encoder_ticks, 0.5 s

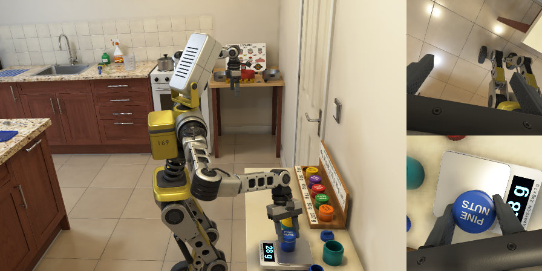R joints 96 94 -112 116 -118 81 -74, 329 -497 78, 7 -34 -94, -98 -21 0, 52. L joints 0 123 19 108 127 -96 25, 333 362 351, 0 0 -100, 0 -100 0, 110. Torso joints 418. Base. Camera -52 -1447 920, 10 91 -41, 99 -14 -6
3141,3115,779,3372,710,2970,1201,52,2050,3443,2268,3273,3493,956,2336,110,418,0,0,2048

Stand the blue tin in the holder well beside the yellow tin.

3165,3059,834,3407,754,3049,1215,42,2049,3443,2268,3272,3493,956,2336,110,418,0,0,2048
